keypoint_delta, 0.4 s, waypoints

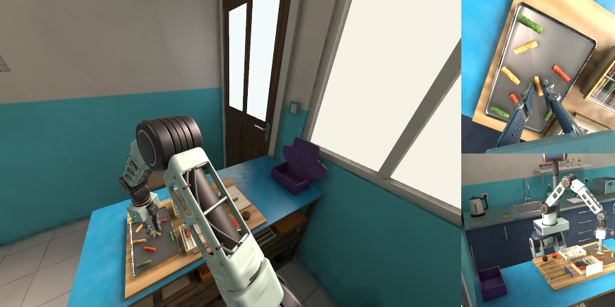R -334 634 407, 0 100 -1, 32 1 95, 21. Base. Camera 687, 0 51 86, 100 0 0

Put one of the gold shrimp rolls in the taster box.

R501506499498499502499499502 B500500500
